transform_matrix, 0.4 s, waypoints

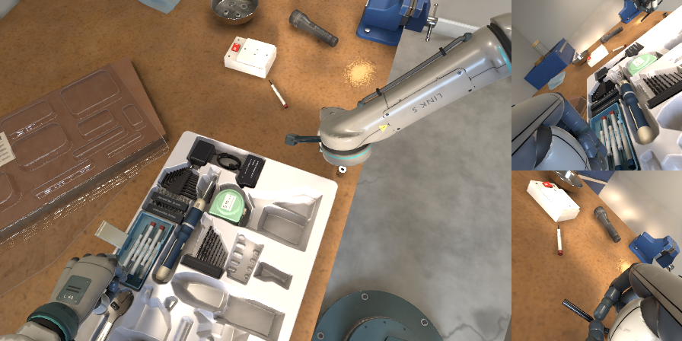R 534 -248 85, 1 -2 -100, 38 -92 2, 0, tips 17 38 104, 20 52 102, 7 33 70, -8 28 64, -17 31 57. L 701 222 122, 7 -16 -98, -35 92 -17, 0, tips 22 -45 80, 18 -50 119, 6 -36 86, -9 -32 78, -20 -32 71. Camera 440 162 738, 25 -36 -90, -84 -54 -2
right matrix: 0.924 0.381 0.011 0.534 0.381 -0.924 -0.021 -0.248 0.002 0.023 -1.000 0.085; gripper: 0.000; thumb: 0.017 0.038 0.104; index: 0.020 0.052 0.102; middle: 0.007 0.033 0.070; ring: -0.008 0.028 0.064; little: -0.017 0.031 0.057
left matrix: -0.934 -0.350 0.069 0.701 -0.357 0.921 -0.158 0.222 -0.008 -0.173 -0.985 0.122; gripper: 0.000; thumb: 0.022 -0.045 0.080; index: 0.018 -0.050 0.119; middle: 0.006 -0.036 0.086; ring: -0.009 -0.032 0.078; little: -0.020 -0.032 0.071

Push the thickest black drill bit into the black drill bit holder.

right matrix: 0.770 0.638 0.029 0.551 0.638 -0.769 -0.038 -0.209 -0.001 0.048 -0.999 0.105; thumb: 0.018 0.044 0.100; index: 0.021 0.049 0.100; ring: -0.008 0.029 0.062; little: -0.016 0.031 0.058
left matrix: -0.934 -0.351 0.068 0.702 -0.357 0.921 -0.158 0.222 -0.007 -0.172 -0.985 0.121; thumb: 0.021 -0.045 0.080; index: 0.018 -0.050 0.120; middle: 0.006 -0.036 0.087
